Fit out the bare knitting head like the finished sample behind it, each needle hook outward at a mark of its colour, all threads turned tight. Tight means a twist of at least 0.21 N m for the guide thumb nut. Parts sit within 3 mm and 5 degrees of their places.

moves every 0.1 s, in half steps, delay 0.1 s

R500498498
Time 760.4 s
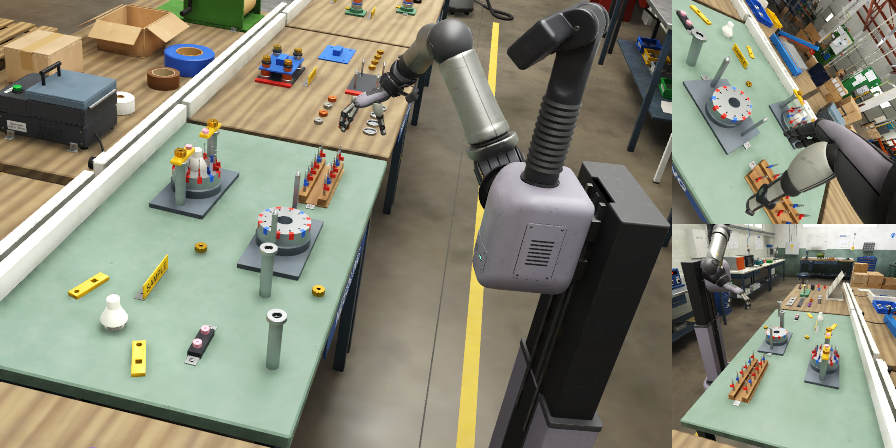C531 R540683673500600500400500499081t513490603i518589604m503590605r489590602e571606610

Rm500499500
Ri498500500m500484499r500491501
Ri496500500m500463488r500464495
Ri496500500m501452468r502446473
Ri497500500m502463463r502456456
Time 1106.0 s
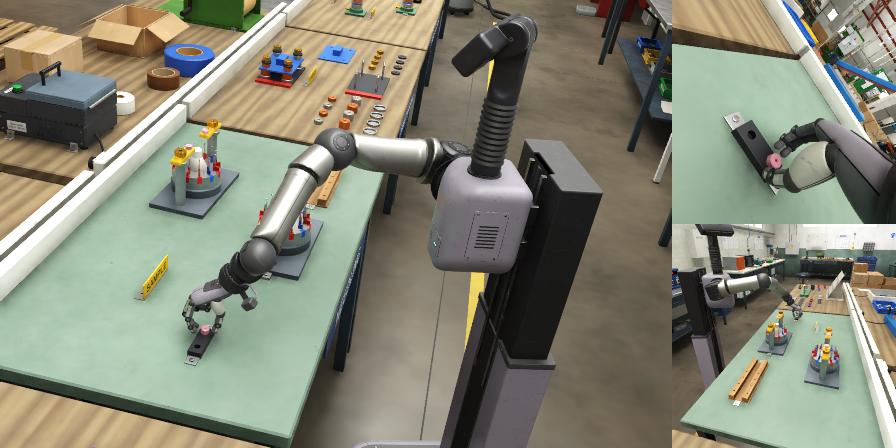C531 R463745545500600500400500503025t513521605i520559606m505558606r492534556e520666603

Rt500505500i500493500m500494500
Rt500505500i500494500m500494500
Rt500505500i500493500m500494500
Rt499500500i500493500m500494500
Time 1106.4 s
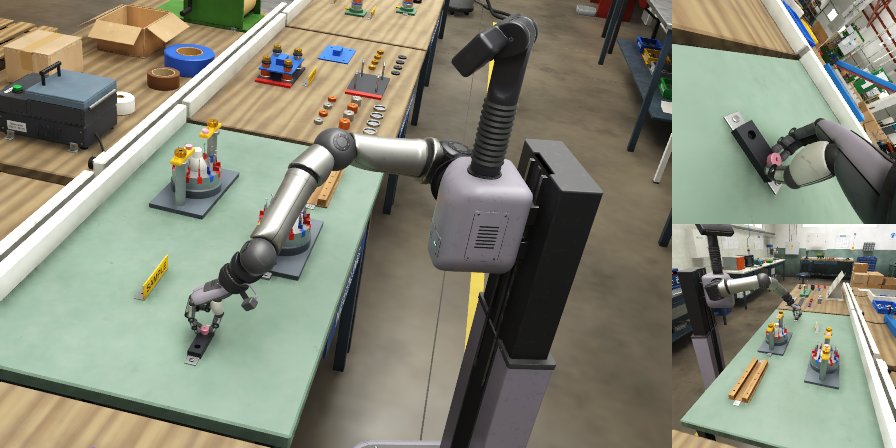C531 R463745545500600500400500503014t513525605i520552606m505551606r492534556e520666603

Rt500505499i499497499m500498499
Rt501510497i499497498m500498498r500500498
R502496500
R502482500t501512496i499495498m500496498r500500497
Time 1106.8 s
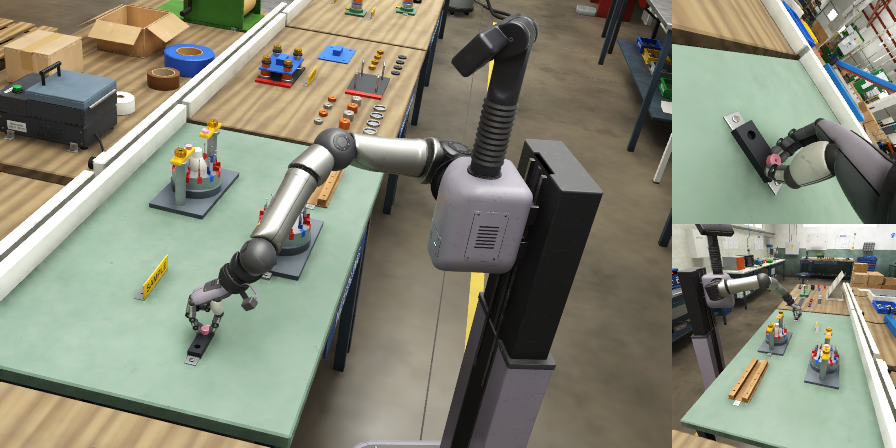C531 R463745545500600500400500503012t513526605i520550606m505550606r492534555e520666603

R502468502500496502500t501510497m500495498e500482516
R506458521500476502500e497466548
R509454545500458500500i499493498m500494498r500500498e495458582
R513450578500448500500e501448615
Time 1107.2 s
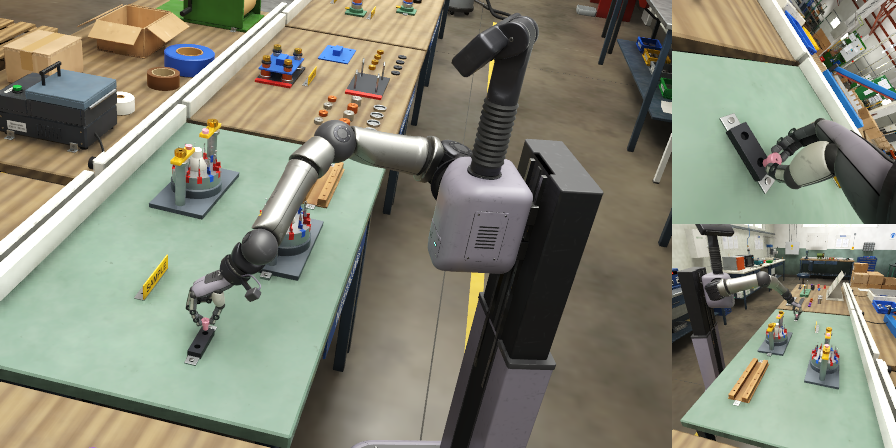C531 R463740547500600500400500495011t513527605i520551606m505550606r492534552e520663607

R517450601500450500500e511450632
R521452615500450500500t501510498m500495498r500500498e523456639
R523452617500450500500e535468641
R523454619500448498500e545482640
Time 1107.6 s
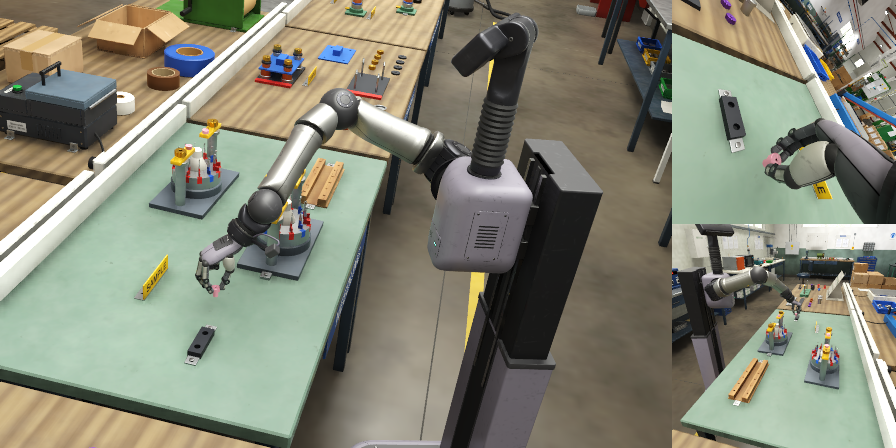C531 R466731565500600500407500463011t513526605i520550606m505550606r492534550e521654629

R523456619500446498500e551502637
R523456619500442500500r500501499e558522633
R527456618500440500500e562542626
R531456616502440500500e566552612
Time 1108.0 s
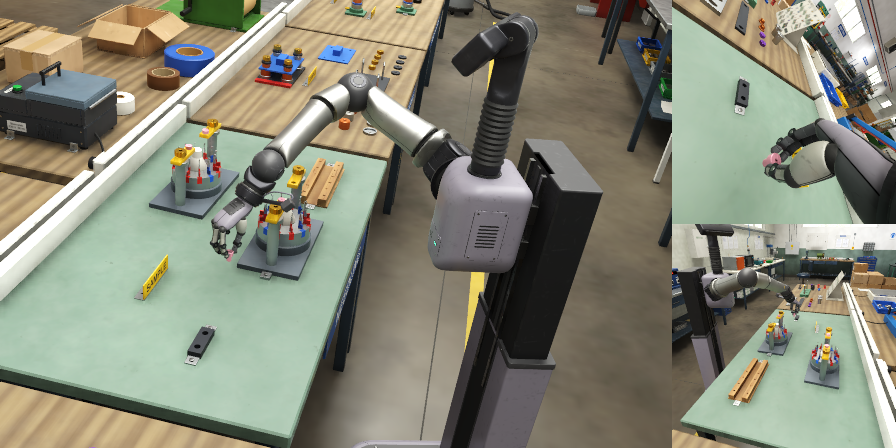C531 R470723588500600500425499433011t513526605i520550606m506550606r492534549e530653655

R537458615502440498500
R544458614500440498500
R548456612500438498500
R554456609500438498500
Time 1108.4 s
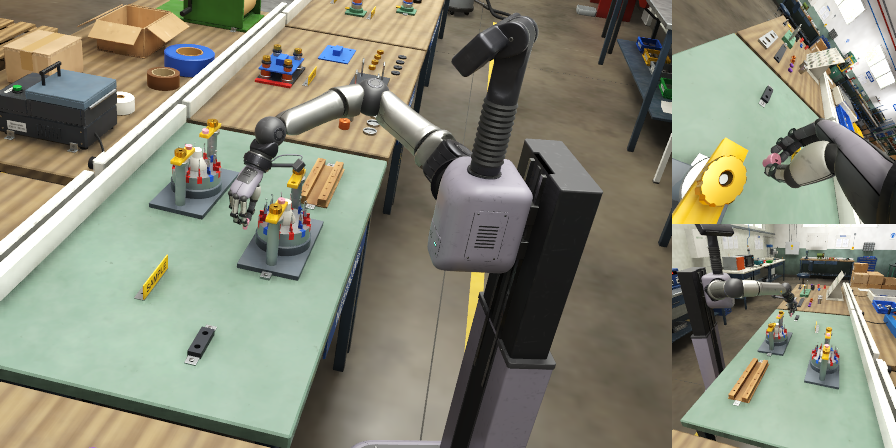C531 R476715609500600500455500411011t513526605i520550606m506550606r492535548e542662673

R556456607500440498500
R559456605502440498500
R561456605502442498500
R562458608502444498500
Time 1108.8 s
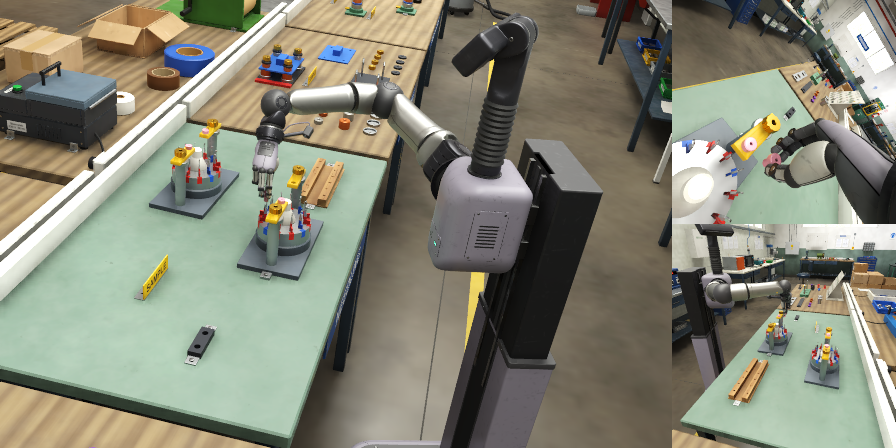C531 R486707629499600500491500400011t513526605i520550606m506550606r492535548e552666681

R560466607500446498500
R556484597500440498500t502511497i499495499r500501500
R547504582502436498500
R530522552502446496500
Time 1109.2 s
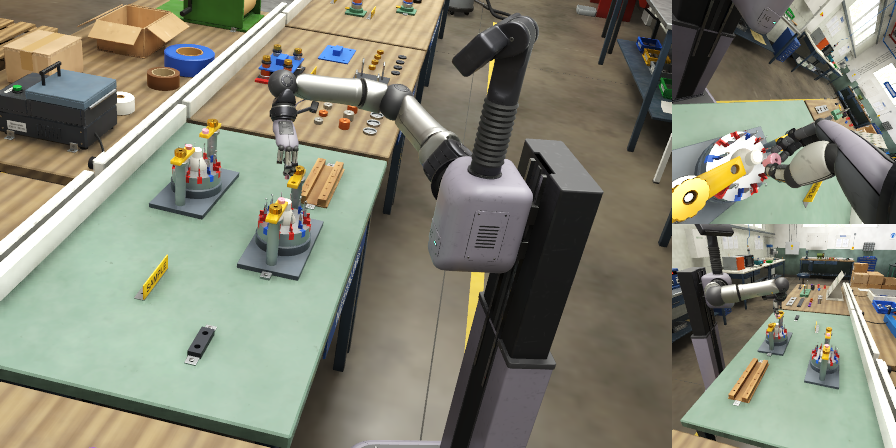C531 R496702646499600499522499402011t513526605i520550606m506550606r492535548e559668685

R515530526502464496500
R505524507502482498500
hold
R502502498502498498500
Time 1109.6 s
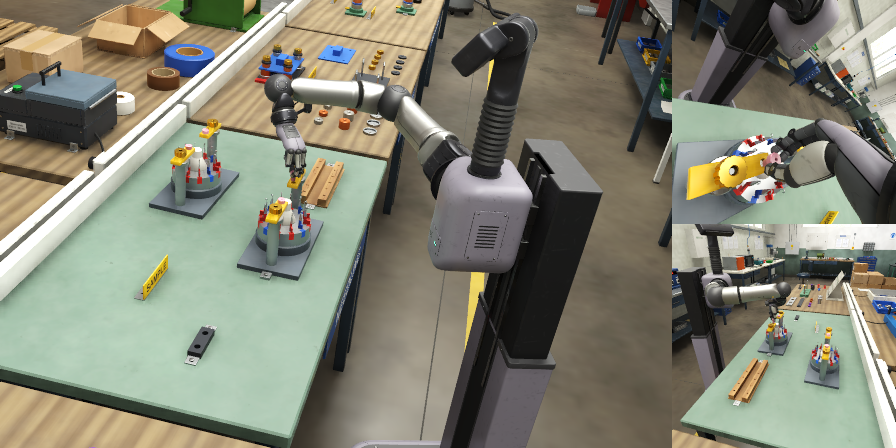C531 R499707653500600499547499412011t513526605i521550606m506550606r492536548e558669685

hold
R500498498
hold
R500498496504500500500
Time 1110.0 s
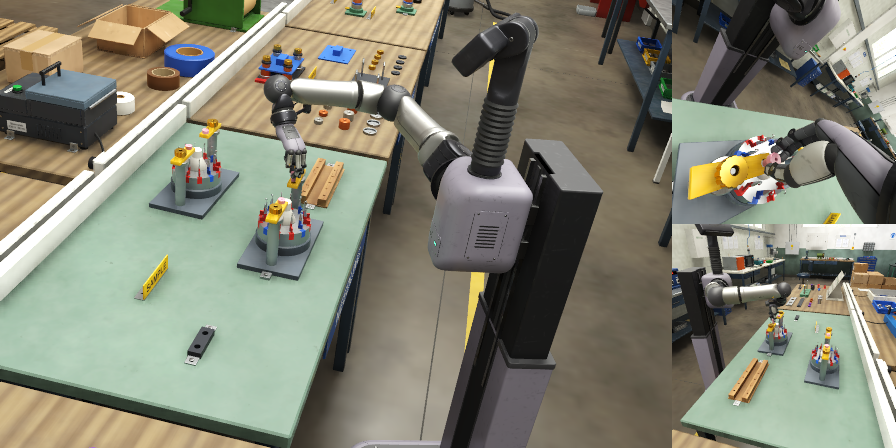C531 R500707653500600500547500412011t513526605i521550606m506550606r492536548e558669685

R501500494
R501502494504500500500
R500506496
R502508498
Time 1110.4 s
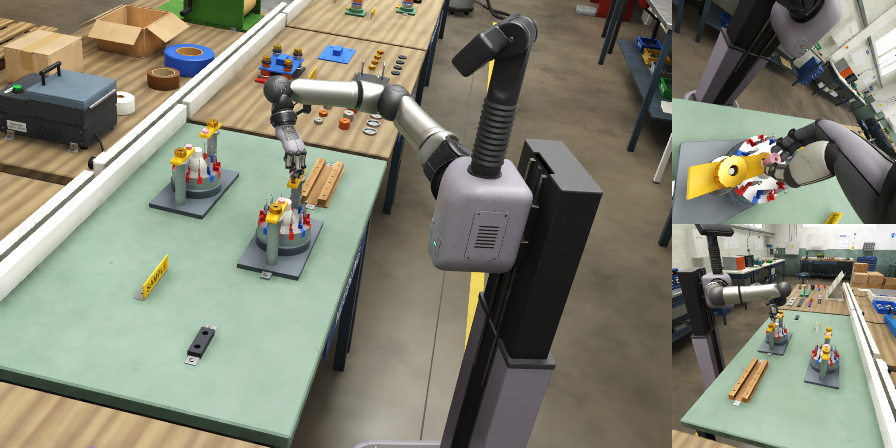C531 R499707653500600502547502412011t513526605i521550606m506550606r492536548e557668685

R502508498
hold
hold
hold
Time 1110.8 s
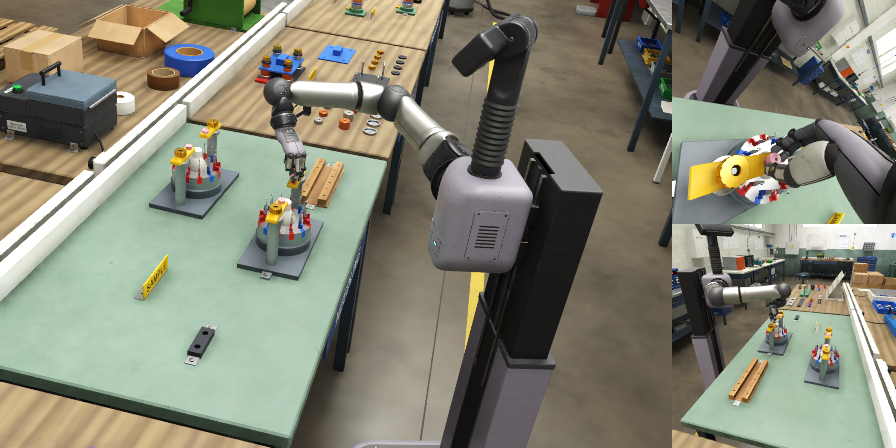C531 R500709653500600502547502412011t514526605i521550606m506550606r492536548e557669685

hold
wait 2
R500498496
hold
hold
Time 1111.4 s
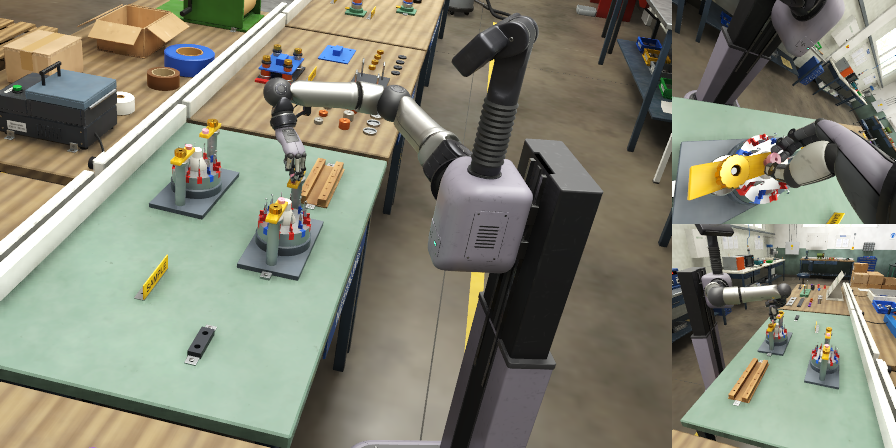C531 R500709653500600502547502412011t514526605i521550606m506550606r492536548e557669685

hold
R500504498t502511497i498493498
R500508498
R500512498
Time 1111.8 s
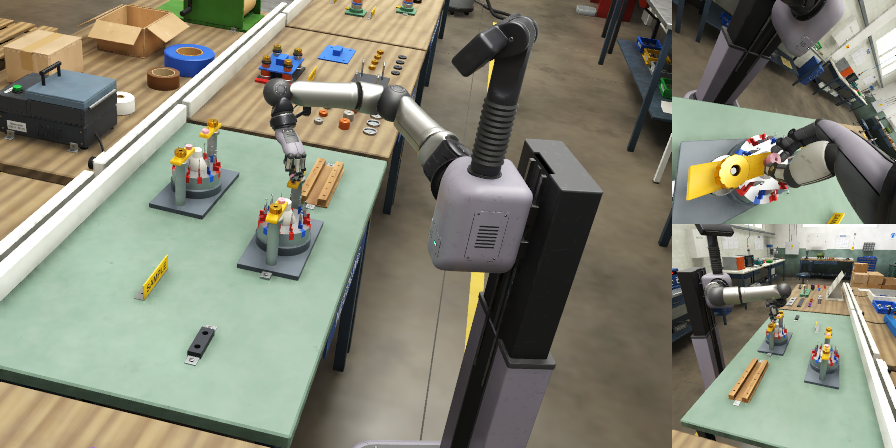C531 R500709652500600502547502412011t514526605i521550606m506550606r492536548e557669685

R500510498
R502508498
hold
hold
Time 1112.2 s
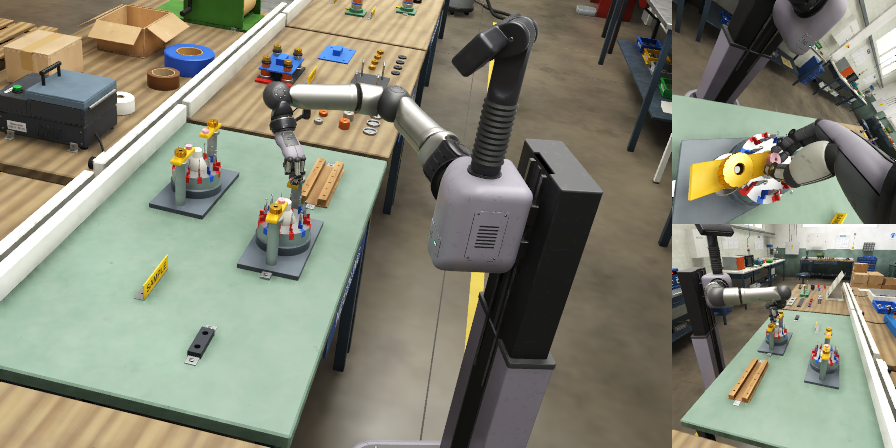C531 R500711652500600502547502412011t514526605i520550606m506549606r492536548e557669685

hold
Rt500505499i500497499m500498500
Rt500501500i500499500m500499500
Rt500499500i500502500m500502500
Rt500498500i499503500m500503500
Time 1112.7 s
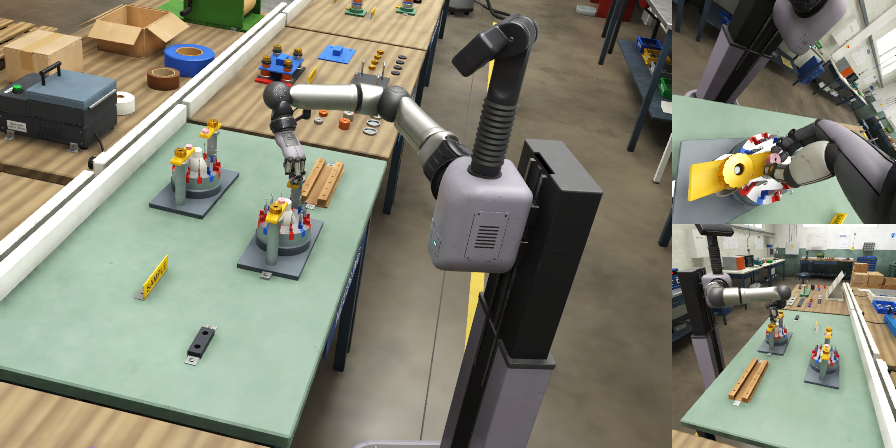C531 R500711652500600502547502412012t514525605i520550606m506550606r492536548e557669685

Rt500497500i500505500m500505500
R500498498t500494499i500510499m500507499r500499502
Rt500495499i500510499r500499504
Rt499498499r500499505
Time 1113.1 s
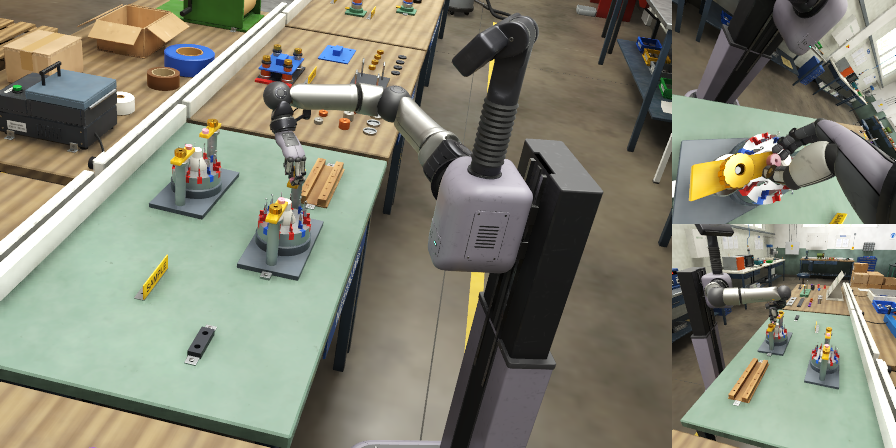C531 R500711653500600502547502412020t514522605i520554606m506554606r492535549e557669685

Rt499501499i500501500r500499504
Rt499502500i500498500r500499503
Ri500497500
hold
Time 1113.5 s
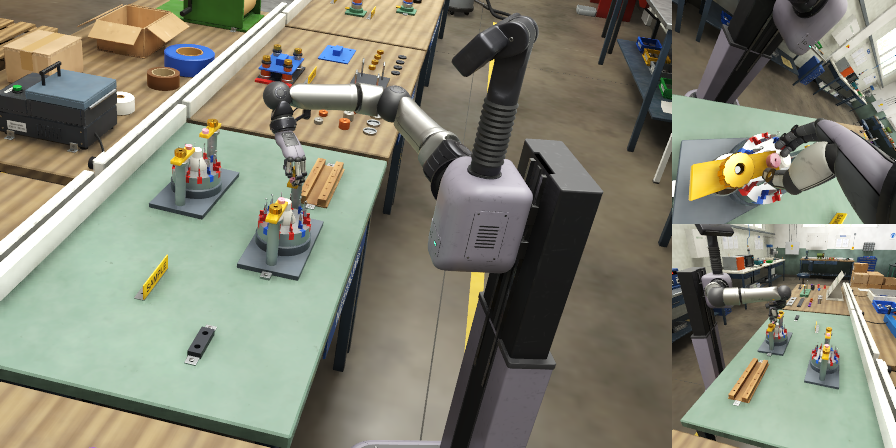C531 R500711652500600502547502412025t513520605i520559605m506558605r492534555e557669685

Rr500500501
hold
R500490498
R500476498
R500454498
R502432498e492488495
